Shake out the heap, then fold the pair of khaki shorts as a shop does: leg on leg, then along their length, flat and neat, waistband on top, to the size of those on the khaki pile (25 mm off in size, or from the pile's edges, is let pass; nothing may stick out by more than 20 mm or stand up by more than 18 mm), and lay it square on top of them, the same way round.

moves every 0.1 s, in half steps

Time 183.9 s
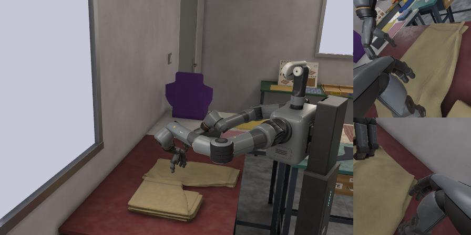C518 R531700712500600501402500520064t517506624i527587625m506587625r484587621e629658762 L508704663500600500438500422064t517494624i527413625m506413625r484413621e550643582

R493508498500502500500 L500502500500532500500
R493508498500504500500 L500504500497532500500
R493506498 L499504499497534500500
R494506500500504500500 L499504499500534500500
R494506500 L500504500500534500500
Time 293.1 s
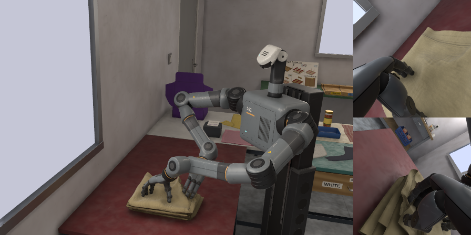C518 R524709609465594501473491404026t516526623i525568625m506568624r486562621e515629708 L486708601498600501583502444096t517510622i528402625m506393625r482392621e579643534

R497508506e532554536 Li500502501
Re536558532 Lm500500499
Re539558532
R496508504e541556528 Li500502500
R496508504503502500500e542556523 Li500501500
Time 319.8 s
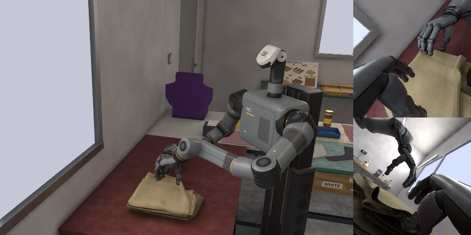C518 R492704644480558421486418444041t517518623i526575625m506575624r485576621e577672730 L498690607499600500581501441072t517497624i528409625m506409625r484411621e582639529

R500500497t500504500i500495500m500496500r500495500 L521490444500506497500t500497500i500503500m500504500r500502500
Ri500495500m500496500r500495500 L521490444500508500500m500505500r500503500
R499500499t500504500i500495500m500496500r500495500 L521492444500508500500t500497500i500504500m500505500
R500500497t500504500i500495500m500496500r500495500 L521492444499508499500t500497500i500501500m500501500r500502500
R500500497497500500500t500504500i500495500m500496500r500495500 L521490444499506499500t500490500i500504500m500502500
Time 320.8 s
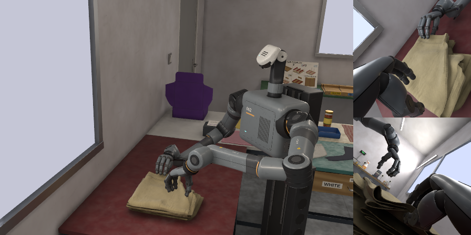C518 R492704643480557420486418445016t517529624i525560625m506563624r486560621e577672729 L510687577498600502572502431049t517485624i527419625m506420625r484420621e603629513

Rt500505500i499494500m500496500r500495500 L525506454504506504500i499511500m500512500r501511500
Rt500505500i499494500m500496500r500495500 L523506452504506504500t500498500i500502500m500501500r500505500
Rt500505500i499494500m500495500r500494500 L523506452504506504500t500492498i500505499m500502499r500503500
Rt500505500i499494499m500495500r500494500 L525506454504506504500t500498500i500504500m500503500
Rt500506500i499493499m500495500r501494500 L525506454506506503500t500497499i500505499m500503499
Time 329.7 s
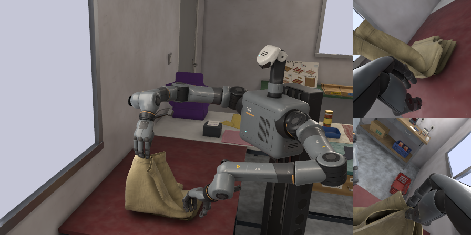C518 R474646573500600500475500403000t515536624i524551625m506552625r487548621e508608679 L525692547489599514561517422030t517476623i526430625m506430624r485429621e628624508

hold
hold
hold
hold
hold
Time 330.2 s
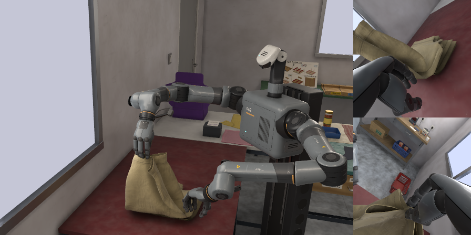C518 R474646573500600500475500403000t515536624i524551625m506552625r487548621e508608679 L525692547489599514561517422030t517476623i526430625m506430624r485429621e628624508

hold
hold
hold
hold
hold
hold
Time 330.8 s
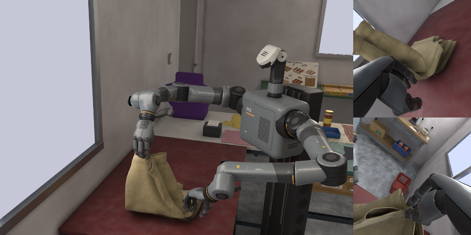C518 R474646573500600500475500403000t515536624i524551625m506552625r487548621e508608679 L525692547489599514561517422030t517476623i526430625m506430624r485429621e628624508

hold
hold
hold
hold
hold
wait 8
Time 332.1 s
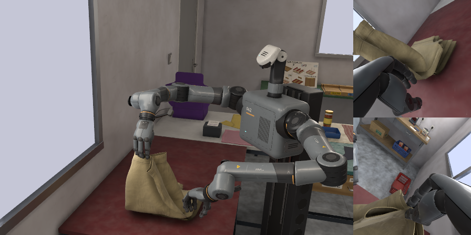C518 R474646573500600500475500403000t515536624i524551625m506552625r487548621e508608679 L525692547489599514561517422030t517476623i526430625m506430624r485429621e628624508

R496506482497498500500 L517500503500492500500
R492514466494498500500 L532500505500484500500
R492516460493500501500 L539500506500480500500
R492516460493500504500 L539500506501480499500
R492518460493500504500 L538500508501482499500
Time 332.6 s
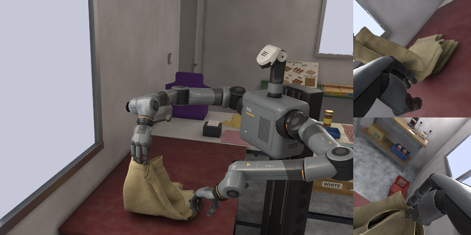C518 R472649566499600496476496403000t515536624i524551625m506552625r487548621e508611672 L532692548488599512570517430030t517476623i526430625m506430624r485429621e636618508

R489518463493500501500 L537500509500482500500
R491516467493500501500 L527502510500486500500
R493516473491502503500 L518502510500490500500
R493518476491502503500 L514500509500492500500
R493518476491500503500 L514500509500492500500
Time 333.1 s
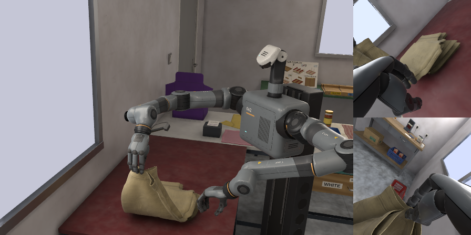C518 R470655556497599488476488404000t515536624i524551625m506552625r487548621e509615666 L539692550486599511579517441030t517476623i526430625m506430624r485429621e643612509

R493516476491500503500 L514500509500492500500
R493518476491500503500 L515500507500492500500
R493518476491500503500 L515500510500494500500
R495516477491500503500 L514500509500494500500
R496508487
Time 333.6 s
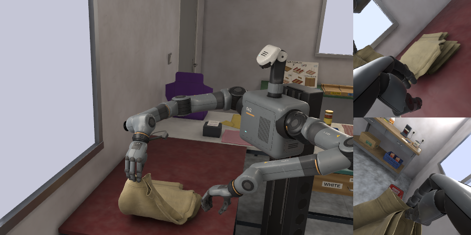C518 R468660549495598481476480405000t515536624i524551625m506552625r487548621e510620661 L543692553486599510583517447030t517476623i526430625m506430624r485429621e647610510

L503500503500498500500
R500498500
hold
hold
hold
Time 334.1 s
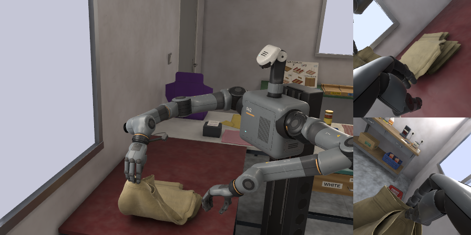C518 R468660548495598480476480405000t515536624i524551625m506552625r487548621e510621660 L543692553486599509583517448030t517476623i526430625m506430624r485429621e647610510

hold
hold
hold
hold
hold
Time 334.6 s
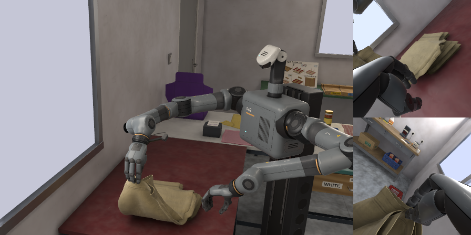C518 R468660548495598480476480405000t515536624i524551625m506552625r487548621e510621660 L543692553486599509583517448030t517476623i526430625m506430624r485429621e647610510

hold
hold
hold
hold
hold
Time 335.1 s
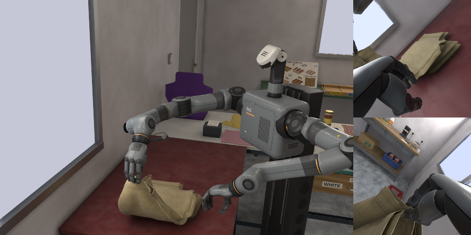C518 R468660548495598480476480405000t515536624i524551625m506552625r487548621e510621660 L543692553486599509583517448030t517476623i526430625m506430624r485429621e647610510

hold
hold
hold
hold
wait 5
R505490517504500499500
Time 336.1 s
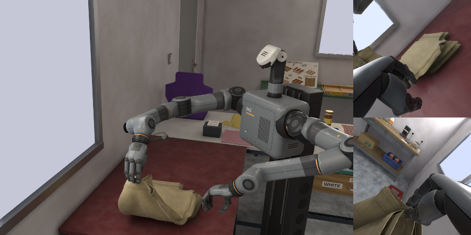C518 R468660548495598480476480405000t515536624i524551625m506552625r487548621e510621660 L543692553486599509583517448030t517476623i526430625m506430624r485429621e647610510

R509484536511500497500
R511480543514500497500
R512482544513500496500
R512480541513500496500
R512482541513500496500
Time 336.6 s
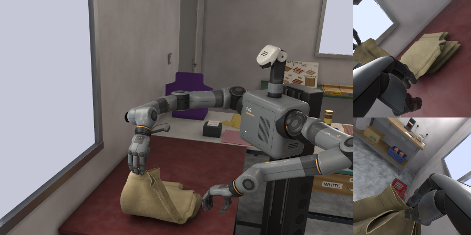C518 R471656559498600491476491403000t515536624i524551625m506552625r487548621e508615668 L543692553486599509583517448030t517476623i526430625m506430624r485429621e647610510

R512486547509500497500
R515492553
R513494557
R513496557
R513494554
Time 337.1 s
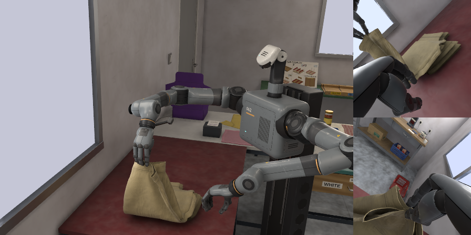C518 R474654573499600494475494403000t515536624i524551625m506552625r487548621e507612682 L543692553486599509583517448030t517476623i526430625m506430624r485429621e647610510

R515496553500500500500
R513502551496500501500
R510508548491500503500
R510510545489500503500
R510508545489500503500
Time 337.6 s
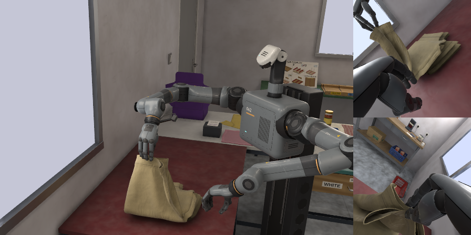C518 R478655587497599488475488404000t515536624i524551625m506552625r487548621e510613699 L543692553486598510583517448030t517476623i526430625m506430624r485429621e647610510

R512510547489500503500
R512510547489498503500
R510510545489498503500
R510512545489500503500
R512520547484500504500
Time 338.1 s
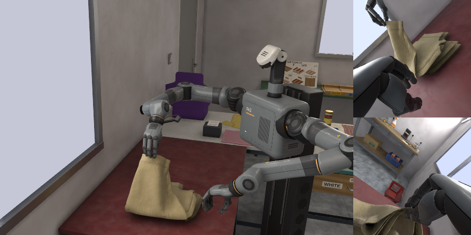C518 R481658599494597477476476406000t515536624i524551625m506552625r487548621e517615715 L543692553486599510583517448030t517476623i526430625m506430624r485429621e647610510

R512526547482500504500
R513532548479500504500
R512532547479500504500
R510532548480500505500
R510528545483500505500
